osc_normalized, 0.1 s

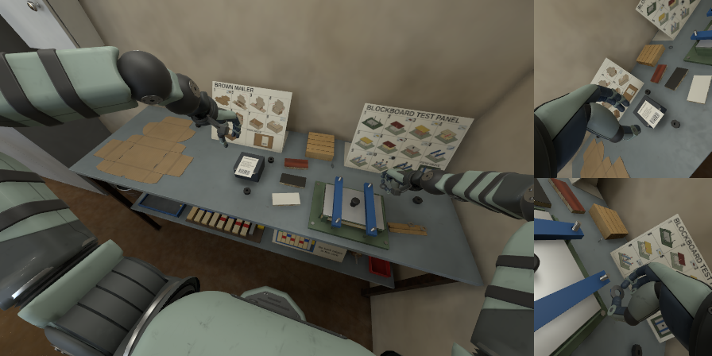R 635 -297 125, 4 2 -100, 94 33 5, 10, tips 14 23 91, 15 53 92, 5 38 54, -8 35 48. L 483 243 349, 1 0 -100, -99 17 -1, 36, tips 12 -15 104, 20 -63 105, 6 -63 105, -8 -34 55. Base. Head 17 53. Camera 126 22 695, 58 18 -80, 29 -96 0

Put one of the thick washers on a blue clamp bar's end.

[0.049, 0.074, -0.009, -0.001, -0.001, -0.020, 1.00, 0.000, 0.000, 0.000, 0.000, 0.000, 0.000, 0.000, 0.000, 0.000, 0.000, 0.000, 0.000, 0.000, 0.002, 0.000, 0.000, 0.000, 0.000, 0.12, 0.000, 0.000, 0.000, 0.000, 0.000, 0.000, 0.000, 0.000, 0.000, 0.000, 0.000, 0.000, 0.000, 0.000, 0.000, 0.000, 0.000]
